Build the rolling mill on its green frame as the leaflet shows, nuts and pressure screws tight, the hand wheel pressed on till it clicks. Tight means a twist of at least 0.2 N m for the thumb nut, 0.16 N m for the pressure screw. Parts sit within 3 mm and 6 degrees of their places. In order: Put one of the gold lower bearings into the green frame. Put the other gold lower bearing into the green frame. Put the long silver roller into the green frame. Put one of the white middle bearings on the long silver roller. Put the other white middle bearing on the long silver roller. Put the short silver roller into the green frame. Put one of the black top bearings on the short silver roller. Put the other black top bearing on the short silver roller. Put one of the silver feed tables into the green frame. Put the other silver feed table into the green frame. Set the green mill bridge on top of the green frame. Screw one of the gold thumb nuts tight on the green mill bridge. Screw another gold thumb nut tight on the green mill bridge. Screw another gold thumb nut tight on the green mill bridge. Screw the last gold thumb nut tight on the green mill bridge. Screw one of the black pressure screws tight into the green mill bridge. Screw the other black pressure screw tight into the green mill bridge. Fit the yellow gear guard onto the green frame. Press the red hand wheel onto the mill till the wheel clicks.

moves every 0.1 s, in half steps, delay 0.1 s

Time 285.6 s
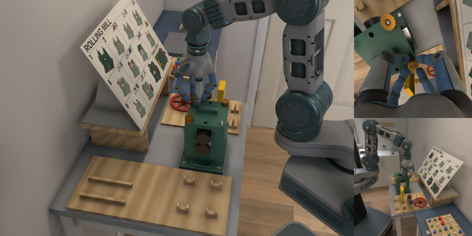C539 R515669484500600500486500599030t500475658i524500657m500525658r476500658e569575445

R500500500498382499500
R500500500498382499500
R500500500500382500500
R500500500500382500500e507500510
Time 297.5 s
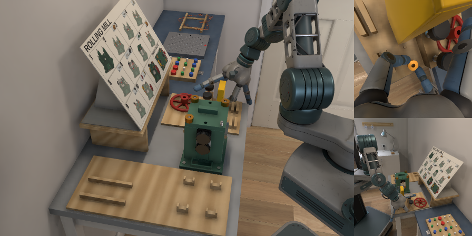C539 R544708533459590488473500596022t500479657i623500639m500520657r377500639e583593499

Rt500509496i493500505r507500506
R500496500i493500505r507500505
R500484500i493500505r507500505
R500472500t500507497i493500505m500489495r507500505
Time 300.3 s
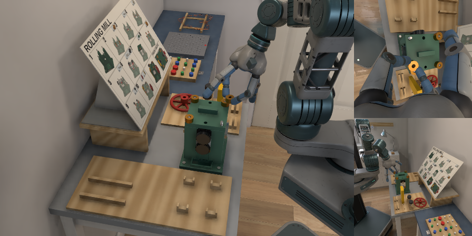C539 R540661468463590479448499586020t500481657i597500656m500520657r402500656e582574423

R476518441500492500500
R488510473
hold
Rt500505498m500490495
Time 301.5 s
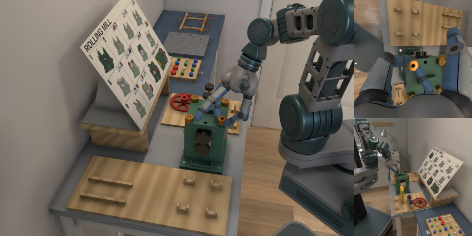C539 R534667455464590477443499582022t500479657i603500653m500520657r397500654e584574417

hold
hold
R500502500m500495498
Rt500501499m500498499
Rt500499500m500501500
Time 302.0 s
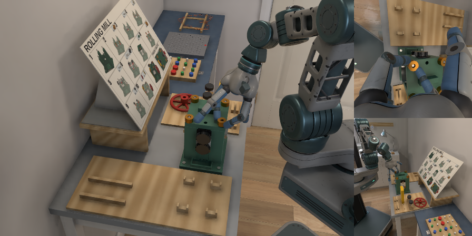C539 R534669455464590477443498582022t500480657i604500653m500521657r396500653e583574417

Rt500496500m500503500
Rt500496500m500504500
hold
Rt500498500i508500495r492500495
Rt500498501i514500491r487500491
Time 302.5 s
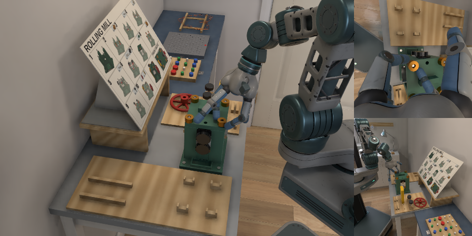C539 R534669455464590477443499582030t500476657i604500653m500524657r396500653e583574417

R500496500i514500490m500501501r487500491
R500486500502500496500i511500491r488500491
R500476500503500493500i507500494r491500493
R498476499512500483500i505500495m500501500
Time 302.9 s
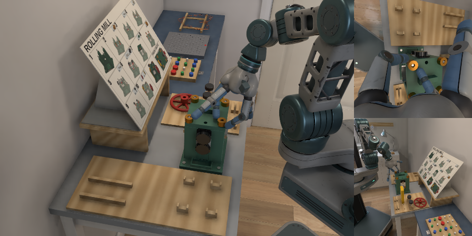C539 R534667455466591478443499582033t500474658i619500642m500526658r381500642e584574417

R496482498519498473500r497500497e516496470
R494482495525496465500i502500498
R494482493528488462500r499500499
R494484499527462470500i501500499
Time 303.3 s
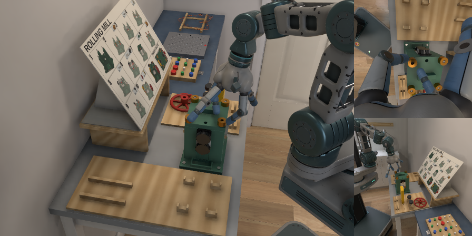C539 R534663454486598490441499580034t500474658i623500638m500527658r377500639e587574411

R496490500520434480500
R499496497513416491500
R500498500506406496500
R500500500501402498500
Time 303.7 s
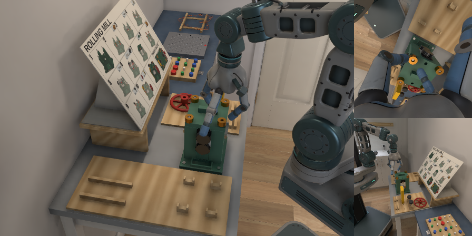C539 R534661455499600500409499542034t500474658i624500638m500527658r376500638e587574411

R500500500501402498500
R500500500500402500500
R500500500500402500500
R501502503500404500500
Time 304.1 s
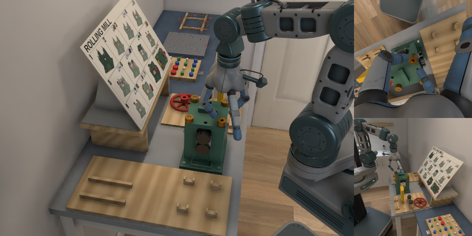C539 R534661455500600500404500471034t500474658i624500638m500527658r376500638e587574412

R500500500500404500500
R500500500500402500500e500500500
R500500500500402500500
R500500500502402501500
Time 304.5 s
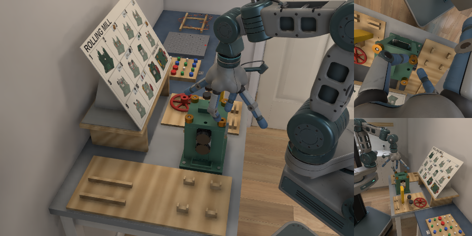C539 R534661455500600500447500415034t500474658i624500638m500527658r376500638e588574413

R502500501502404501500
R502500501500404500500
R500500500501402498500
R500500500500404500500e502500505
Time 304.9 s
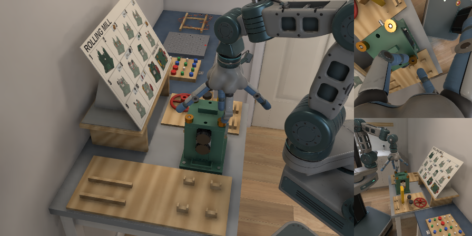C539 R534661455500600500516500401034t500474658i624500638m500527658r376500638e589574414

R500500500500410500500
R500498500500428500500
R500500500500448500500
R500500500500472500500
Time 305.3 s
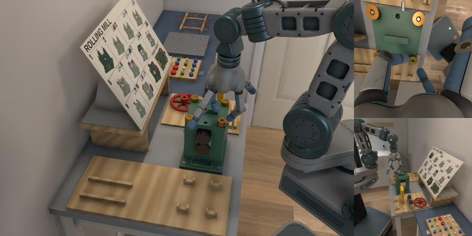C539 R534661455500600500569500427034t500474658i624500638m500527658r376500638e590574415

hold
hold
hold
Rt500496501i499500501m500503501r501500501
Rt500480505i492500507m500519505r508500506
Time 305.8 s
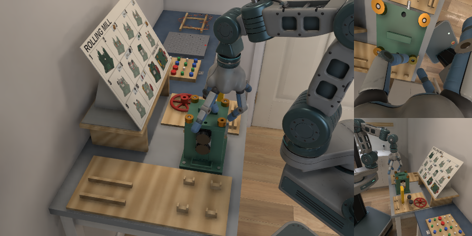C539 R534661455500600500574500433034t500474658i624500638m500527658r376500638e590574416

Rt500460505i481500514m500543505r519500513
Rt500447500i474500517m500557500r526500516
Rt500454495i477500513m500549495r522500513
hold
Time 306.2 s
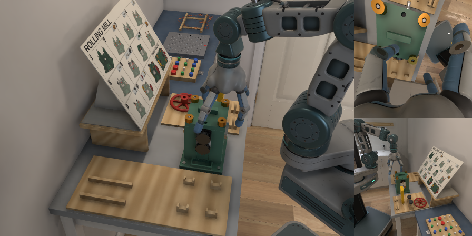C539 R534661455500600500574500433111t500434663i608500650m500564664r393500650e590574416

hold
hold
Rr501500500
Rt500511500i487500501m500489500r513500500
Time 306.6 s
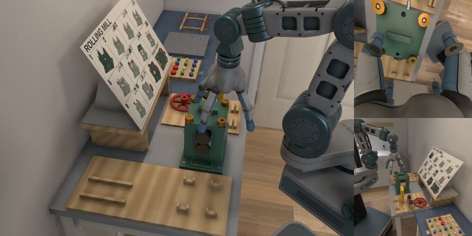C539 R534661455500600500574500433160t500407658i594500657m500593658r406500658e590574416

Rm500488500
Rt500510499i489500499m500489499r511500499
Rt500509499i490500499m500490499r510500499
Rt500510500i490500500m500489500r511500500
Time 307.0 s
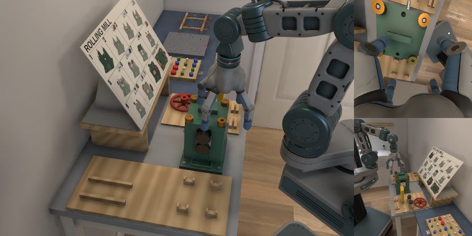C539 R534661455500600500574500433142t500419658i580500658m500581658r419500658e590574416

Rt500511500i488500500m500488500r512500500
Rt500511500i488500500m500488500r512500500
Rt500511500i489500500m500489500r512500500
Rt500511500i488500500m500488500r512500500
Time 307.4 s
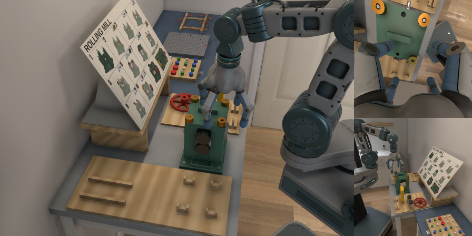C539 R534661455500600500574500433114t500434658i567500658m500567658r434500658e590574416

Rt500511500i488500500m500488500r512500500
Rt500511500i488500500m500488500r512500500
Rt500512500i488500500m500488500r512500500
Rt500512500i488500500m500488500r512500500
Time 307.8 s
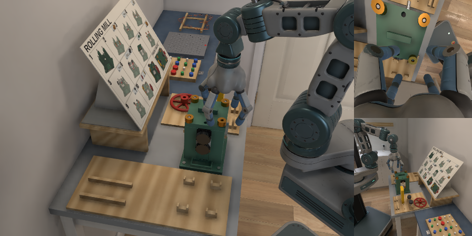C539 R534661455500600500574500433086t500448658i553500658m500553658r448500658e590574416

Rt500512500i488500500m500488500r512500500
Rt500513500i487500500m500487500r512500500
Rt500513500i487500500m500487500r513500500
Rt500512500i487500500m500487500r513500500
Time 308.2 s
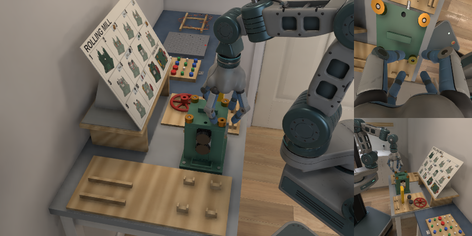C539 R534661455500600500574500433055t500464658i538500658m500538658r462500658e590574416

Rt500503499i495500499m500496499r504500499
Rt500506498i491500497m500491497r509500497
Rt500502499i497500499m500498499r502500499
Rt500505499i494500498m500494498r506500498
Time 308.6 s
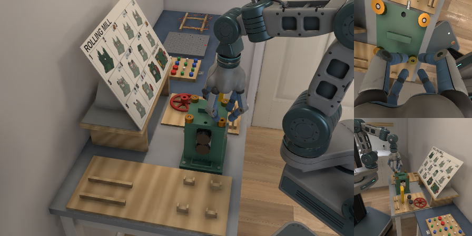C539 R534661455500600500574500433036t500473657i527500656m500528656r473500656e590574416

Rt500504499i495500499m500494499r506500499
hold
Rt500498501i502500501m500502501r497500501
R502508501i504500502m500504502r496500502
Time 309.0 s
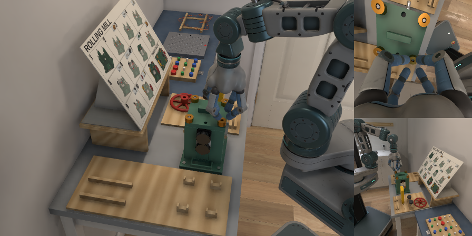C539 R534661455500600500574500433026t500477656i522500655m500522655r478500655e590574416

R502522501r496500502
R500532500
R500534500
R500526500
